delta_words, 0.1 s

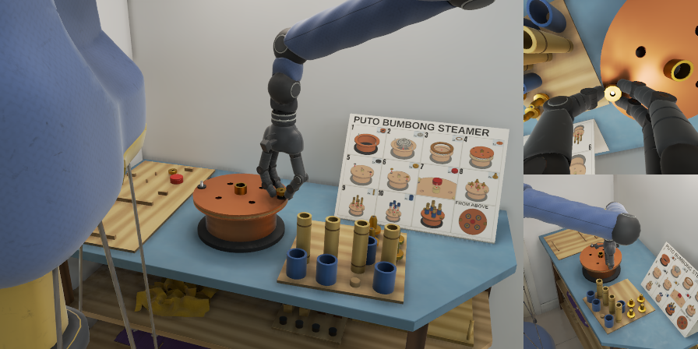R 55 560 1181, 1 100 0, -76 1 64, 16, tips 0 -20 176, 15 20 178, -15 18 177. Base. Camera 696, 0 40 92, 100 0 0

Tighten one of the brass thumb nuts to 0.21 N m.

R down 1 near 2 cw 23 close 15t500513495i500487495m500491497 B500500500
